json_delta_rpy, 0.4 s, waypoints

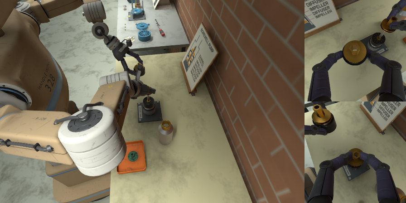R 453 -99 875, 47 52 -71, 74 -67 0, 9, tips 0 -11 145, 0 14 146. L 451 33 874, 52 -42 -75, -62 -78 0, 46, tips 0 31 145, 0 -32 146. Base. Camera 330 -599 1443, 17 59 -79, 95 -31 -3

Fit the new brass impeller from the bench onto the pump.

{"right": {"position": {"x": 0.6, "y": 2.2, "z": -16.0}, "rotation": {"roll": 0.1, "pitch": -0.3, "yaw": -1.6}, "grip": 0.00, "thumb": {"thumb_x": 0.0, "thumb_y": 30.1, "thumb_z": -18.1}, "index": {"index_x": 0.0, "index_y": -45.9, "index_z": -34.0}}, "left": {"position": {"x": 0.0, "y": 0.0, "z": 0.3}, "grip": 0.25, "thumb": {"thumb_x": 0.0, "thumb_y": -35.4, "thumb_z": -14.7}, "index": {"index_x": 0.0, "index_y": 49.2, "index_z": -25.0}}}
